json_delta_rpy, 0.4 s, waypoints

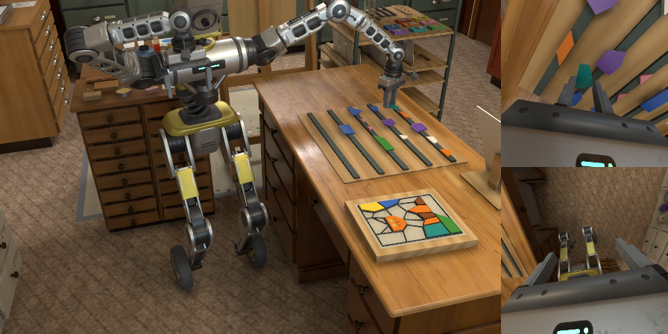R 317 -126 352, 0 0 -100, 0 -100 0, 110. L 199 699 71, -1 1 -100, 28 -96 -1, 32. Base. Camera 1643 -445 931, -79 30 -54, 38 92 -5

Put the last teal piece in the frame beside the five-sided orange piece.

{"right": {"position": {"x": 0.2, "y": -0.1, "z": 0.0}, "rotation": {"roll": 0.1, "pitch": 0.0, "yaw": 0.0}}, "left": {"position": {"x": 85.4, "y": -77.1, "z": -0.3}, "rotation": {"roll": -0.2, "pitch": -0.2, "yaw": 25.8}, "grip": 0.26}, "base": {"forward": 0.1, "left": 0.0, "turn_left": 0.0}}
